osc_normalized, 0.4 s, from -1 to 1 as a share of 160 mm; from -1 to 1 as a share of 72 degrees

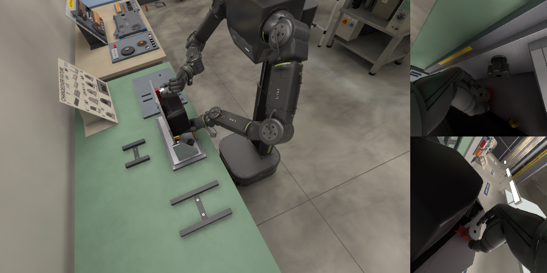R 501 40 1180, 100 -1 2, 0 99 13, 21, tips 10 16 105, 12 62 105, 6 38 52, -8 36 47, -19 34 43. L 502 108 961, 100 2 8, -8 60 80, 21, tips 13 -17 105, 13 -62 106, 6 -37 54, -8 -36 47, -18 -35 43. Base. Camera 522 691 1701, -13 -56 -82, -92 38 -11

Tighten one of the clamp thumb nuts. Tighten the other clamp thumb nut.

[0.002, 0.003, 0.001, -0.188, 0.003, -0.002, 0.47, 0.010, -0.002, 0.000, 0.000, 0.000, 0.000, 0.000, -0.006, 0.038, 0.001, -0.013, 0.023, 0.002, -0.015, 0.032, 0.001, 0.004, -0.003, -0.176, 0.005, -0.016, 0.48, 0.000, 0.000, 0.000, 0.000, 0.000, 0.000, -0.006, 0.004, 0.032, 0.000, 0.007, 0.023, 0.000, 0.006, 0.013, 0.000, 0.000, 0.000]
